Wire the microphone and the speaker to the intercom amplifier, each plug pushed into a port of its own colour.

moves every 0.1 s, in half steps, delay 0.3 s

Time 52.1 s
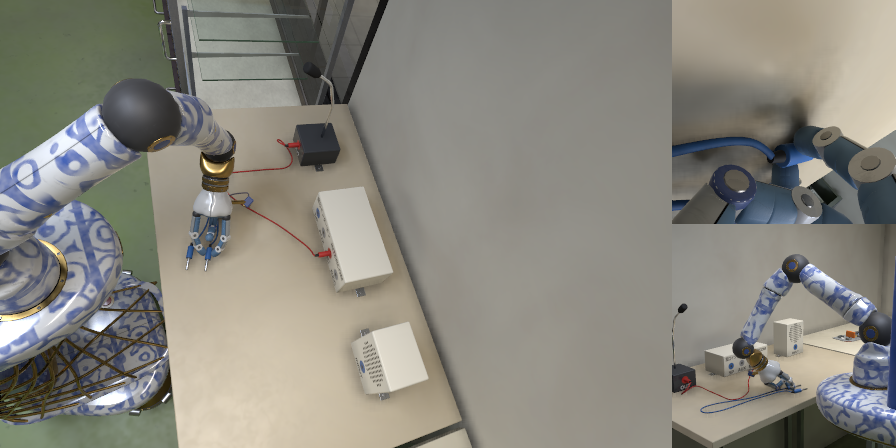C559 R474721340501570429500429430023t500529602i513508651m488508650e456611343

hold
R500504500i489492495
R501498502e491492505
R506486503m511493495
R513472506i490494495m511496495
R519458510500496500500i490499496m511500496
R526450513500490500500i490501497
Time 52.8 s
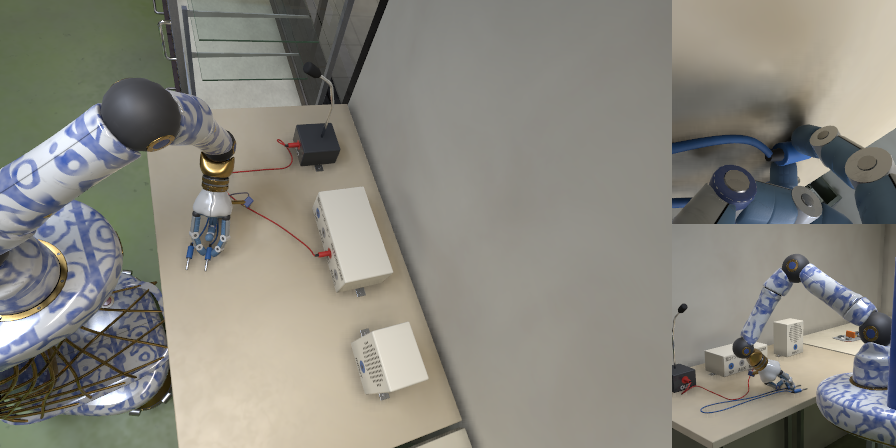C559 R474721341501570429500429430021t500529602i512504650m488504650e455609344

R532450516500482500500
R538452518500472500500m510500497
R540462521500460500500
R540470521500450500500
R539476519499444498500e480474489
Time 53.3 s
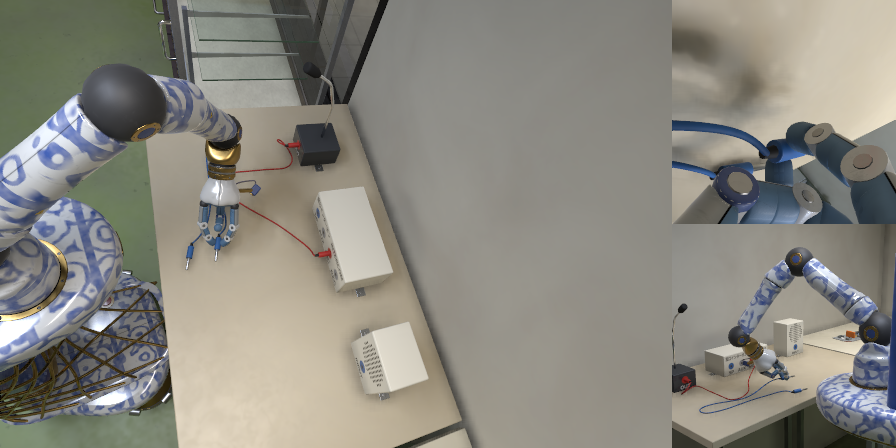C559 R481709344507571430507429430020t500529603i513503650m488503650e451603342

R538480518501440497500
R538484518502440499500
R539484519500440500500
R540486518500438500500
R539488517502438499500
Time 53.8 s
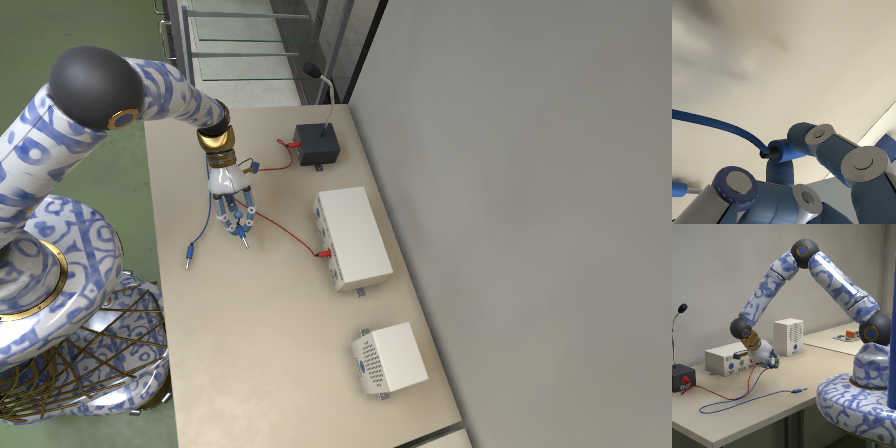C559 R492702350539571441539429441020t500529602i513504650m488504650e445596339

R539490517502438499500
R541494516502440499500
R542496517502440499500e497484463
R542496517502440499500
R541498516502440499500
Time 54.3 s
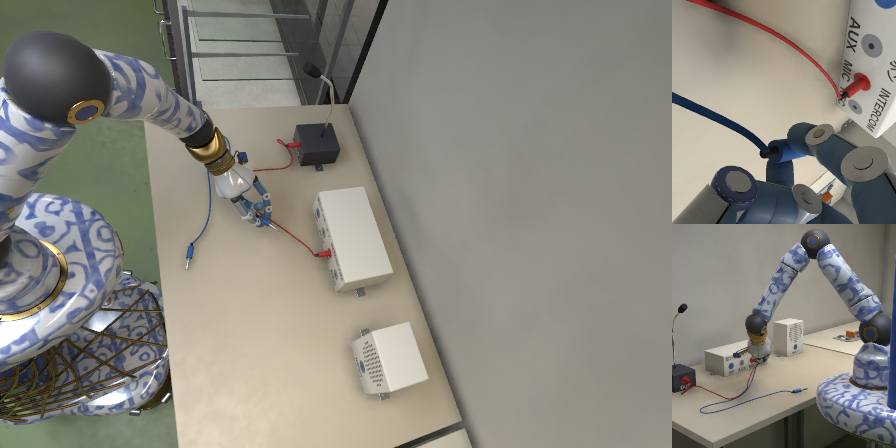C559 R503699356564571471565429471020t500529603i513504650m488504650e440589332

R540498514502444499500
R535498510502452499500
R527498507502460499500
R520498507502472499500
R515498505502482499500
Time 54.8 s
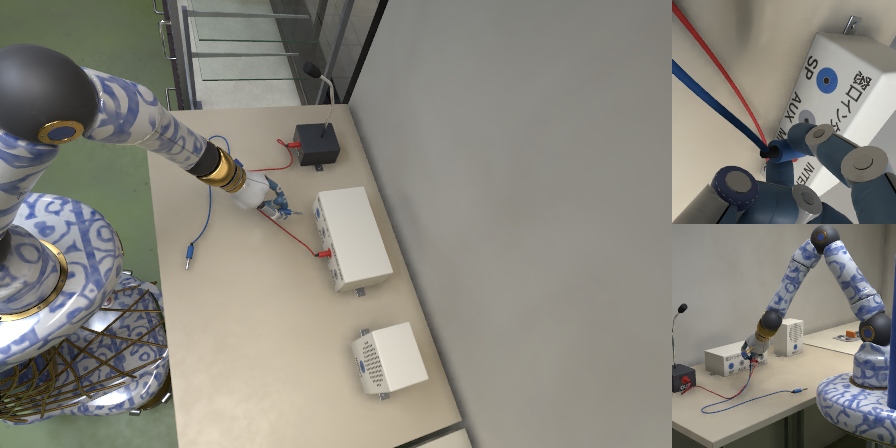C559 R514699361570571507570429508020t500529602i513504650m488504650e441587322

R508498502
hold
hold
R504510500500498500500
R510522501
